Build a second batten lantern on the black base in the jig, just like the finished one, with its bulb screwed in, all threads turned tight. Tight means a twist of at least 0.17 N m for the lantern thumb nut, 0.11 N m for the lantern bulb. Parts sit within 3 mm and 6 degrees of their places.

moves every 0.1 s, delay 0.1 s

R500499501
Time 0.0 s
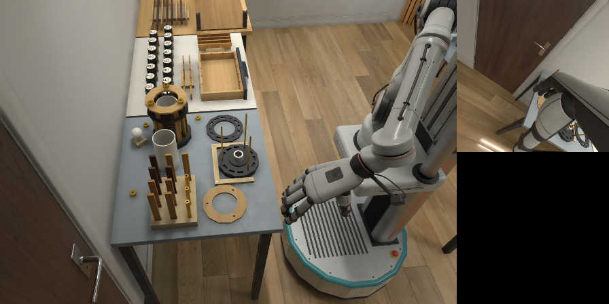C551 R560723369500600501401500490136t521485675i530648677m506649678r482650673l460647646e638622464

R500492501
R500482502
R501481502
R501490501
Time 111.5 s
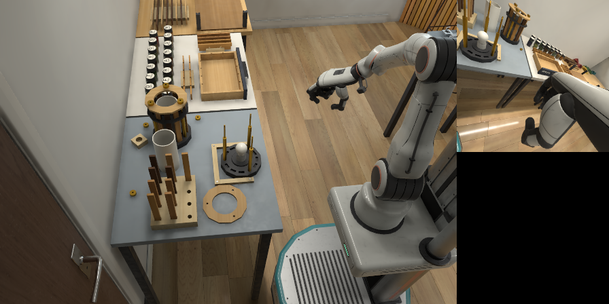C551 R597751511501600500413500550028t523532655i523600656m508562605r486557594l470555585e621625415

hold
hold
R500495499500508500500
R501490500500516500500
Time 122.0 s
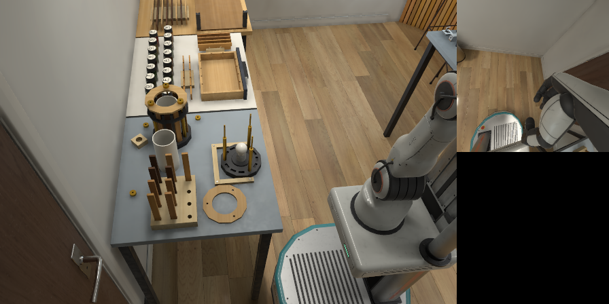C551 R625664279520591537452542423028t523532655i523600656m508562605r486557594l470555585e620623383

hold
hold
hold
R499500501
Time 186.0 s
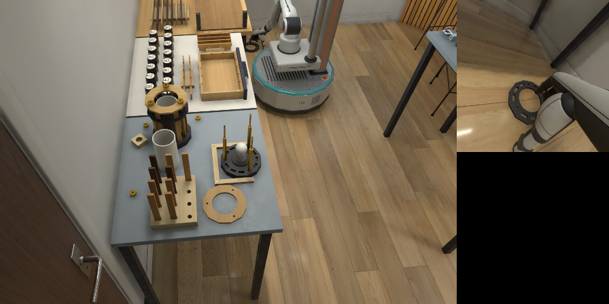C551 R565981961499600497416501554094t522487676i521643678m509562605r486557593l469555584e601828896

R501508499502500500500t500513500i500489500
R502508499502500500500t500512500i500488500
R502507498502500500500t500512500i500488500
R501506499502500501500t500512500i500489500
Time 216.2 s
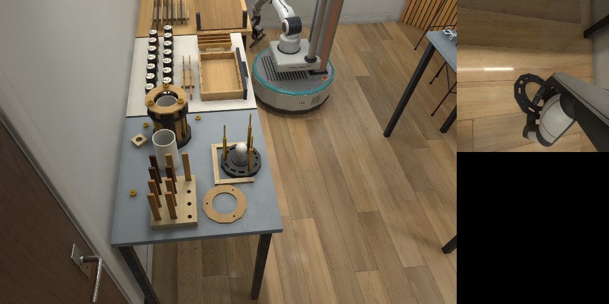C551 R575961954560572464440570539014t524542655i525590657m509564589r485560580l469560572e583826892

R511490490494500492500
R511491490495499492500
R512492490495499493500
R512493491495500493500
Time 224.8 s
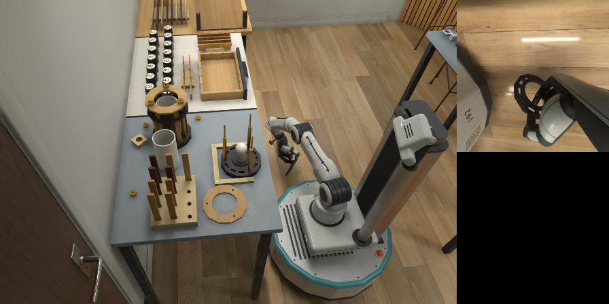C551 R609950594581530450475595517013t524542655i525590657m509564589r486561579l469560572e592833548

B501508500
hold
hold
hold
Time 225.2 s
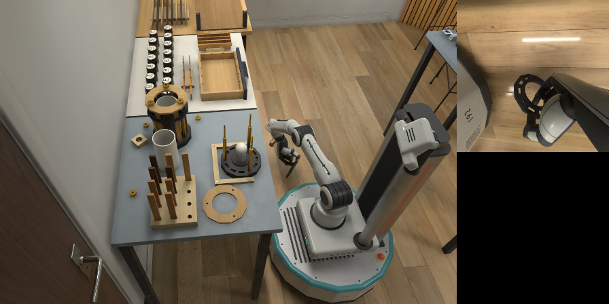C551 R609950590581530450475595517013t524542655i525590657m509564589r486561579l469560572e592833545

B500504500
B501514500
Rt504522489i504479489 B503526500
B504538499
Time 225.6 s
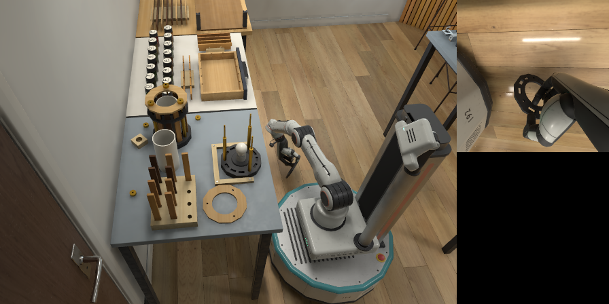C551 R609950588581530450475595516013t524542655i525590657m509564589r486561579l469560572e592833542

B505548499
B505557499
B506560499
B506562499
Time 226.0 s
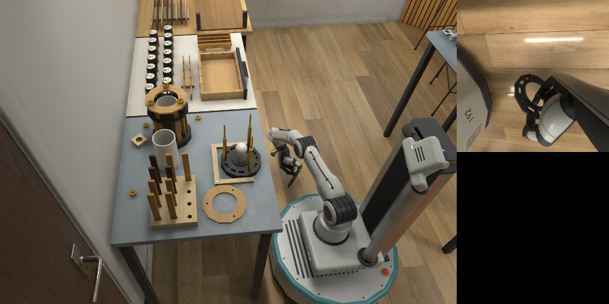C551 R610950568581530450475595517014t525542654i525590657m509564589r486561579l469560572e593833522

B506561500
B505557500
B505551499
B504542499
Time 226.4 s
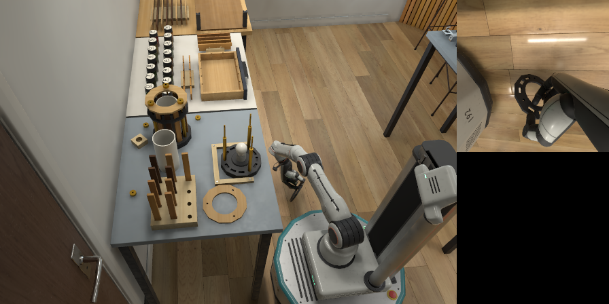C551 R611950542581530450475595517013t525542654i525590657m509564589r486561579l469560572e594833496

B503530500
B502517500
hold
hold
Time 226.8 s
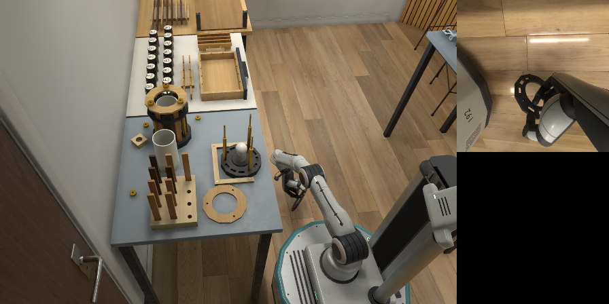C551 R611950528581530450475595517013t525542654i525590657m509564589r486561579l469560572e594833482

hold
hold
hold
R500498500
R500495500e499497500
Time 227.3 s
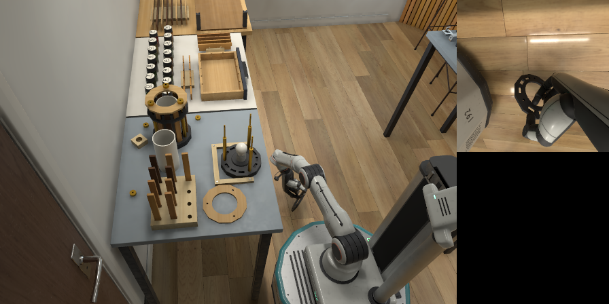C551 R611950528581530450475595517013t525542654i525590657m509564589r486561579l469560572e594833482

R500491500e499493500
R500488500e500489500
R500486500e500487500
R500483500e500484500
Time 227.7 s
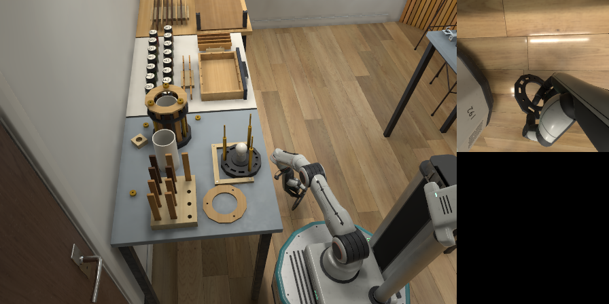C551 R611947528581530450475595517013t525542654i525590657m509564589r486561579l469560572e594830482

R500480499e499481500
R500477500e500478500
R500474500e500476500
R500472500e500474500
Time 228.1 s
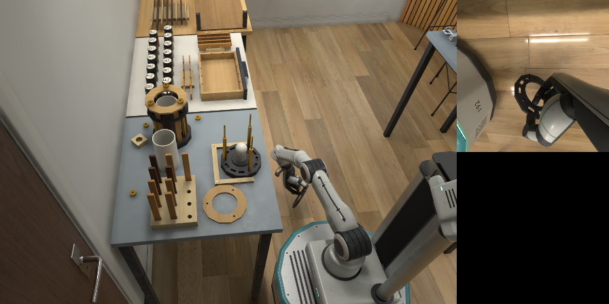C551 R612938528581530450475595517013t525542654i525590657m509564589r486561579l469560572e594821482

R500475499e500476500
R500477499e500478500
R500478500e500480500
R500477500e500479500
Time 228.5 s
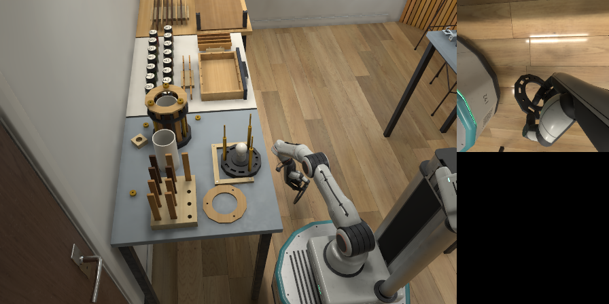C551 R612927528581530450475595517013t525542654i525590657m509564589r486561579l469560572e594810482

R500476500e500478500
R500477500e500479500
R500477499e499478500
R500477499e499478500
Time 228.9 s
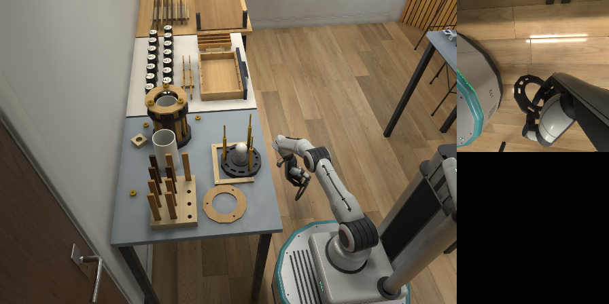C551 R612918528581530450475595517013t526542654i525590657m509564589r486561579l469560572e594801482

R499476500e500478500
R500478500e500480500
R500479500t501522490e500481500
R500478499e500480500
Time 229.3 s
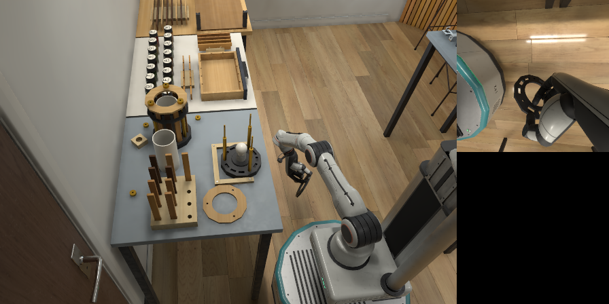C551 R611908528581530450475595517013t526542654i525590657m509564589r486561579l469560572e594791482

R500481500e500482500
R500481499e500482500
R500481500e500482500
R500478500e500480500
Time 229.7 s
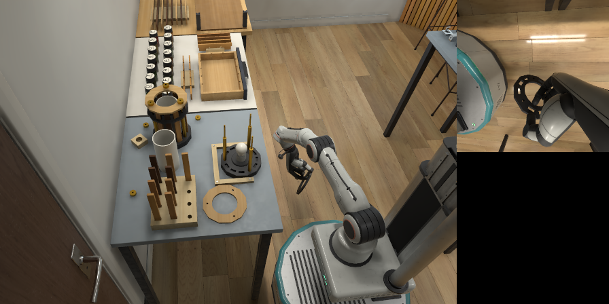C551 R611901528581530450475595517013t525542654i525590657m509564589r486561579l469560572e594783482

R500478499e499479500
R500477499e500478500
R500476500e500478500
R500476500e499478500
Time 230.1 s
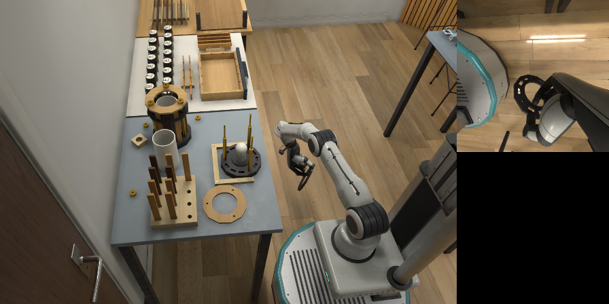C551 R611890528581530450475595517013t525542654i525590657m509564589r486561579l469560572e594773482

R500476500e500478500
R500478499e500479500
R500478499e499479500
R500476499e500478500
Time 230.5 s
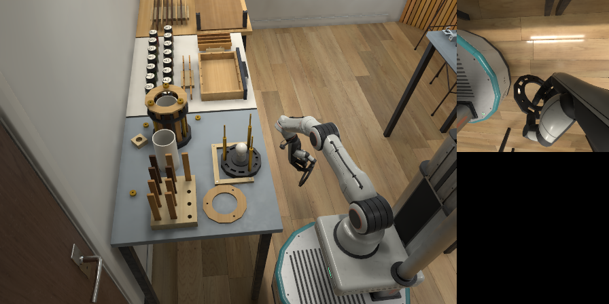C551 R611881528581530450475595517013t525542654i525590657m509564589r486561579l469560572e594763482

R500479500e500481500
R500480500e500482500
R500478500e500480500
R500476499e500478500
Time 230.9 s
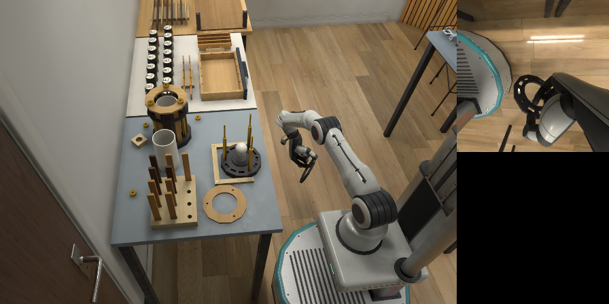C551 R611873528581530450475595517013t525542654i525590657m509564589r486561579l469560572e594754482

R500480499e500481500
R500479499e499482501
R500477500e499479500
R500476500e500478500
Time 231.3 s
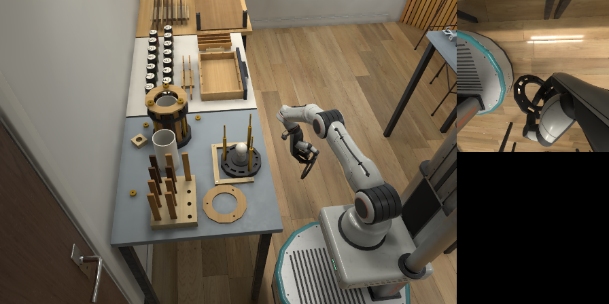C551 R612863528581530450475595517013t525542654i525590657m509564589r486561579l469560572e594745482

R500479499e499480500
R500481499e500482500
R500485500e499487500
R500488499e500489500
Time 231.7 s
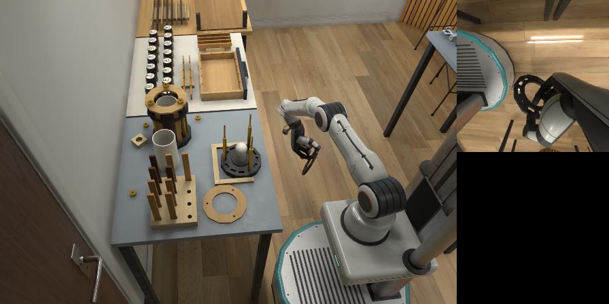C551 R611854528581530450475595517013t525542654i525590657m509564589r486561579l469560572e594736482

R500491499e500492500
R500494499
hold
hold
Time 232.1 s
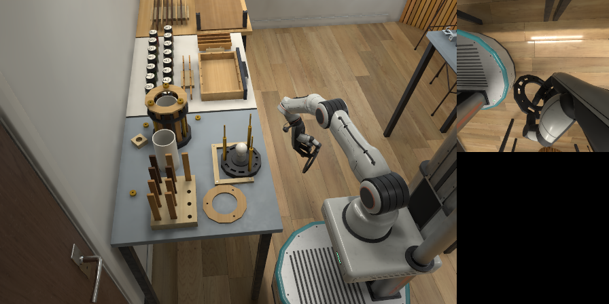C551 R611850528581530450475595517013t525542654i525590657m509564589r486561579l469560572e594733482

hold
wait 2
R500495500e499498500
R500489500e500491500
R500481500e500483500
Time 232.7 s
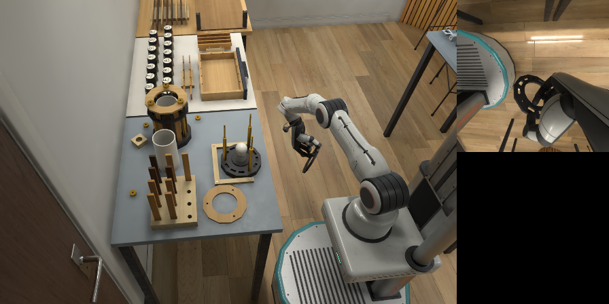C551 R612849528581530450475595517013t525542654i525590657m509564589r486561579l469560572e594732482

R500476499e500477500
R500472499i504478488e500473500
R499472500e500475500
R500476499e500478500
